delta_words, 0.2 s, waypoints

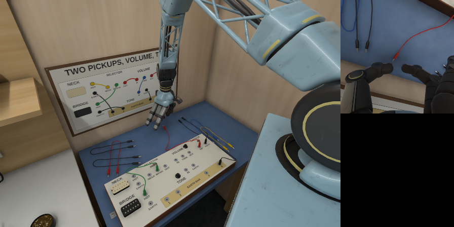R -17 625 830, -1 100 0, -60 0 -80, 18, tips 0 -22 158, 30 125 157, 0 20 160, -30 122 160. Base. Camera 724, 1 59 81, 100 -2 0

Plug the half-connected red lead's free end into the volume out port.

R left 1 down 20 near 2 cw 6 open 1t500500500i500500500m500501500r500504496 B500500500
